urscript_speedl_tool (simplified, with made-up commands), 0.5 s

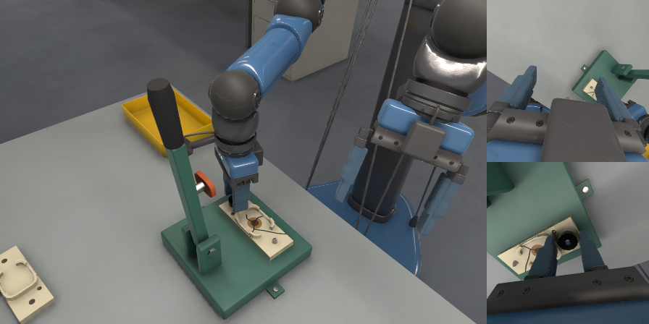R -11 525 495, 0 100 0, -35 0 94, 37. L 176 350 316, -28 90 -34, -91 -15 38, 94. Base. Camera 590, 0 66 75, 100 -1 0

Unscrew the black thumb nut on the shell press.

right: speedl(in_tool([0.000, 0.000, 0.001, 0.01, 0.00, 1.97]), a=5)
right: rq_move(155)
left: speedl(in_tool([0.000, 0.000, 0.000, 0.00, 0.00, 0.00]), a=5)
left: rq_move(0)
set_base([0.000, 0.000, 0.000])
